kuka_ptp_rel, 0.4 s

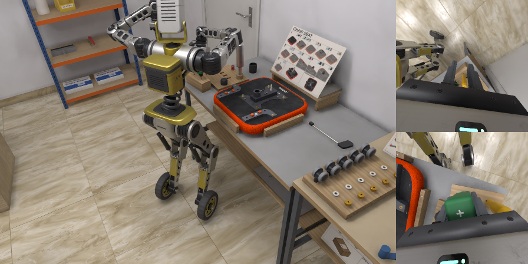R joints 94 -2 -100 74 -66 88 73, 369 74 173, -32 -3 -95, -3 100 -3, 42. L joints 98 78 -67 121 108 -115 -32, 317 332 332, 0 0 -100, 98 18 0, 26. Torso joints 393. Base. Camera -1185 -997 1127, 63 46 -62, 54 -84 -7

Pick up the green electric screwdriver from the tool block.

R: PTP_REL {A1 3.33, A2 0.39, A3 2.53, A4 0.33, A5 2.45, A6 3.12, A7 0.84}
R: GRIP(31.8)
L: PTP_REL {A1 0.01, A2 0.04, A3 0.01, A4 0.06, A5 0.02, A6 0.01, A7 0.02}
